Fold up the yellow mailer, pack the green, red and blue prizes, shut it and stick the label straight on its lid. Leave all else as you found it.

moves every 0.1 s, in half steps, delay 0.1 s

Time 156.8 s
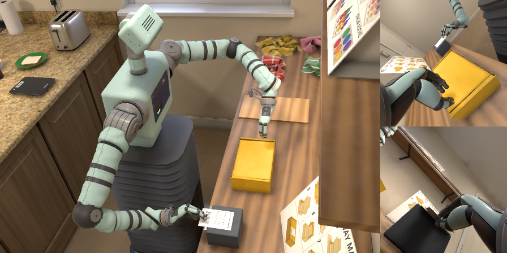C539 R480772450592531476530405492000t513533605i518545606m504545606e392728430 L548759541500600500526500597020t513477605i518444605m503444605e527706629

R499468502t503525486i498483491m500490494
R495472504m501491495
R495484504t503524487i498483491m501490495
Rt503524488
hold
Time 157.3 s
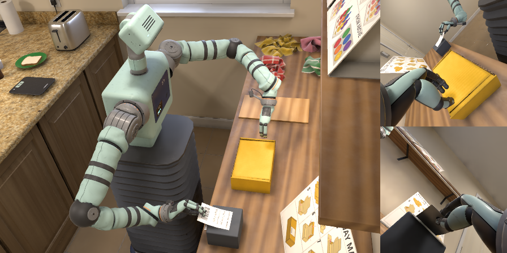C539 R480766450592531476530405492000t513536603i518543605m503543605e391724428 L548759541500600500526500597020t513477605i518444605m503444605e527706629

Rm503492496
R494480502501500504500
R485448504504500513500
R487430512506498521500e506408469
R503430520506498521500
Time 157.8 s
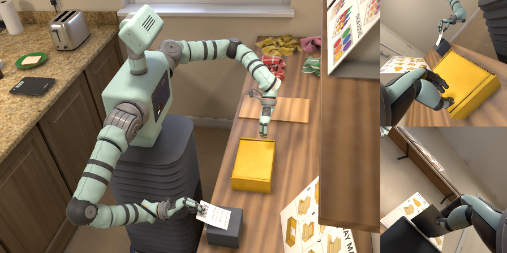C539 R478761450590536476535407491000t513536604i517543605m504543605e390717426 L548759541500600500526500597020t513477605i518444605m503444605e527706629

R531448531502498514500
R564474543500496506500
R584490547500494500500
R589494550502492499500
R589494552500492500500e567576508
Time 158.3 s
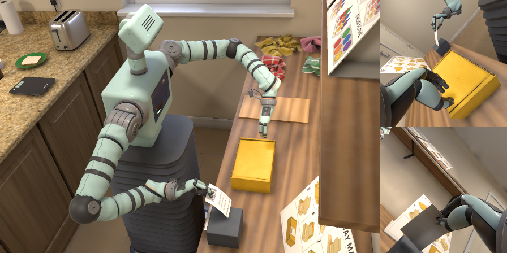C539 R493751461586547481546412490000t513536604i517543605m504543605e400720423 L548759541500600500526500597020t513477605i518444605m503444605e527706629

R588494555499494498500e577574514
R584496562499496498500e580578526
R574496573499498496500e579580538
R559498585498500494500e575584554
R543500596498504492500e571584570
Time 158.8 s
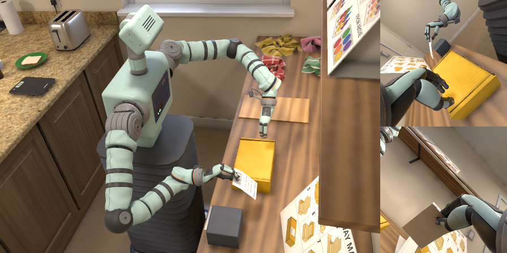C539 R514750475587545483545411492000t513536604i517543605m504543605e417737429 L548759541500600500526500597020t513477605i518444605m503444605e527706629

R531502604497506490500e567582583
R523502606497506488500e559574592
R523504604499506488500e555560595
R523508604499506488500e554546597
R522510596497504490500e547532587
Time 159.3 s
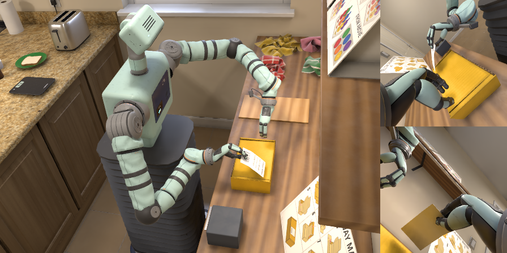C539 R523751503590536477535407491000t513536604i517543605m504543605e434759453 L548759541500600500526500597020t513477605i518444605m503444605e527706629

R521512577498500494500t502523488m500491495
R514510550
R504504522
R499498502500498500500
hold
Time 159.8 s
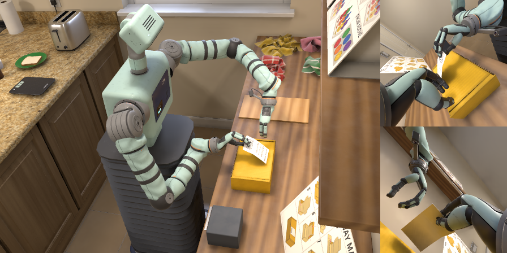C539 R528754521592531474530405492000t513536604i517543605m501542605e442764469 L548759541500600500526500597020t513477605i518444605m503444605e526705629

hold
hold
hold
R498498499
R497498497
hold
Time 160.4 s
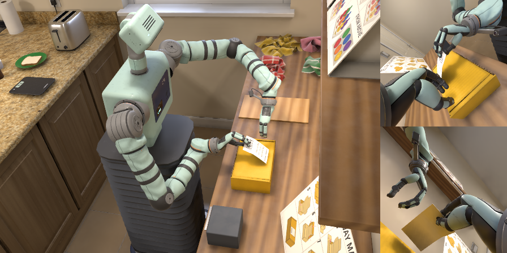C539 R528754520592531475530405492000t513536604i517543605m501542605e442764469 L548759541500600500526500597020t513477605i518444605m503444605e526705629

hold
Rt501523488m503491494
R498498501498500501500 L498498499
R500500500490496503500 L492510488
R501502498485492504500 L486520479500502500500
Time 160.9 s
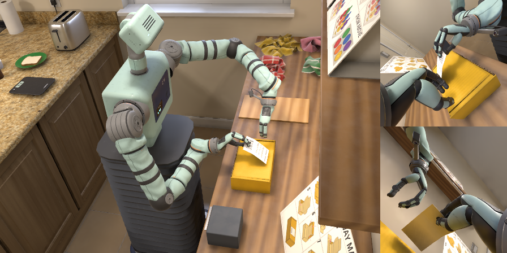C539 R528754520592531475531405496000t513536604i517543605m503543605e443763467 L547760540500600500526500597020t513477605i518444605m503444605e527706628

R503510495488494503500 L489512484
R503516497
R494520502502500506500
R485524504504500515500
R483524505506500523500e488506501 L496498501
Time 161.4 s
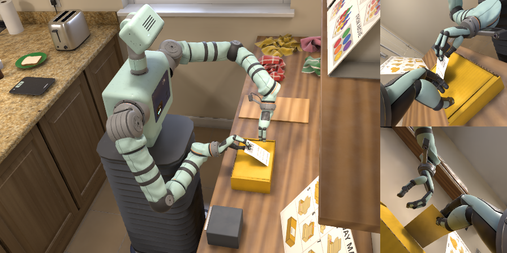C539 R528759520591535476536407500000t513536604i517543605m503543605e442763466 L546762538500600500526500596020t513477605i518444605m503444605e527708626

R487524504508500529500
R490522501509500531500
R494516500509500531500
R496512501507500527500
R496508501507500525500
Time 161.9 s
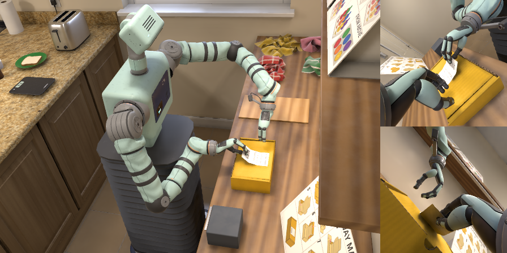C539 R525766521578560480560420494000t513536604i517543605m503543605e438764467 L546762538500600500526500596020t513477605i518444605m503444605e527708626

R496504501504500515500
hold
Ri499482491m501491495
hold
hold
hold
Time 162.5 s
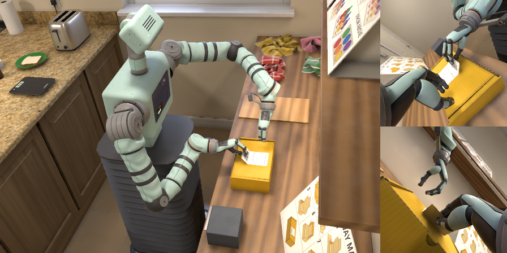C539 R525768521572567481567426492000t512536604i517543605m503543605e437765468 L546762538500600500526500596020t513477605i518444605m503444605e527708626

L498496499
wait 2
L482502464
L466506431
L463508419
L464512423
L470522446
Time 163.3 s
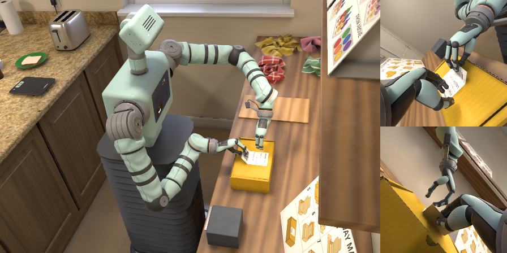C539 R525768521572567481567426492000t512536604i517543605m503543605e437765468 L541764526500600500527500596020t513477605i518444605m503444605e529709616

L479528470
L489526489
L496518499500502500500
L499510502
L499508502
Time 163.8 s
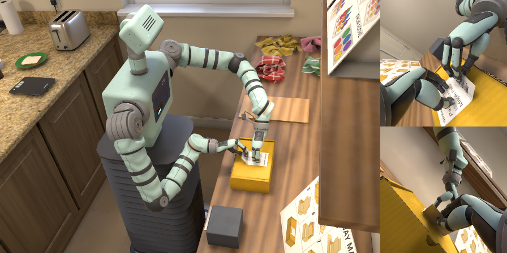C539 R525768521572567481567426492000t512536604i517543605m503543605e437765468 L537770518500600500527500596020t513477605i518444605m503444605e528714609

Li500500501
hold
Rt501518492i500486494m501494497
Rt500506498i500495498m500498499
Rt500499500i500501500m500501500
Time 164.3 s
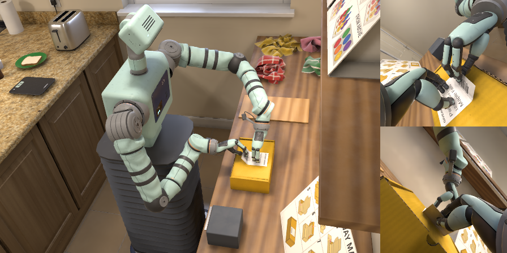C539 R525768521572567481567426492000t512536604i516543605m503543605e438765468 L537770518500600500527500596020t513477605i518445605m503444605e528714609

Rt500499500m500501500 Li499499500
Rt500499500i500502500m500502500
Rt500498500i500503500m500503500
Rt500495500i500506500m500507500
Rt500492500i501507500m500507500
